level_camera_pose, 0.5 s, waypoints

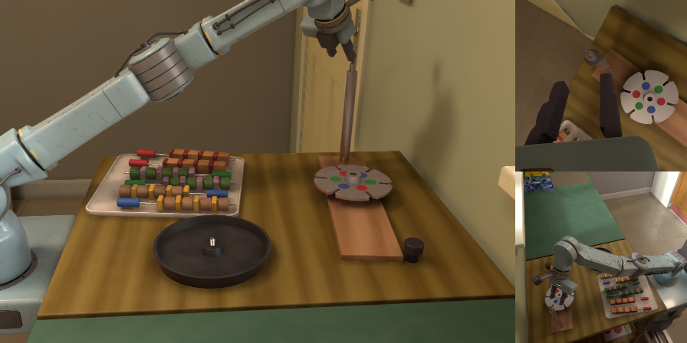R 187 249 1108, 43 78 45, 72 1 -70, 37. Base. Camera 510, 1 42 91, 100 -2 0
R547562527543578545572501430037 B500500500

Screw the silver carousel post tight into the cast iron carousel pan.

R553576532548577543567500426037
